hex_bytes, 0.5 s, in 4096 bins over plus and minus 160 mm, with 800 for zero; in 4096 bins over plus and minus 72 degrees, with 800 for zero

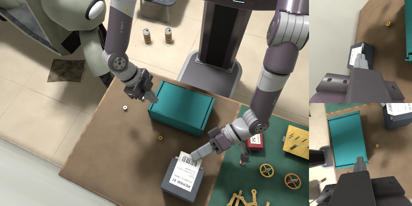R -76 780 374, 42 89 -18, -41 0 -91, 0. L 63 827 180, -83 42 -38, 22 86 46, 0. Base. Camera 926, -8 91 42, 100 9 0

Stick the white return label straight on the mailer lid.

8017FF800800800800FFF9496856CB80B7F880DFFA800800800
